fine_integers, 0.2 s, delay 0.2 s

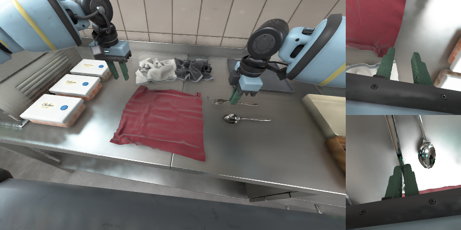R 545 -184 62, 1 1 -100, -100 0 -1, 6. L 591 247 103, 0 0 -100, 7 100 0, 31. Base. Head 6 53. Camera 197 7 399, 60 6 -79, 10 -100 0
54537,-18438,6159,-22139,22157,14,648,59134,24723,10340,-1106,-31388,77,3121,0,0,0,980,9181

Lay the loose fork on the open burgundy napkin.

54706,-9633,6662,-21949,22332,113,0,59143,24739,10332,-1106,-31389,86,3121,-3,1,0,957,9178
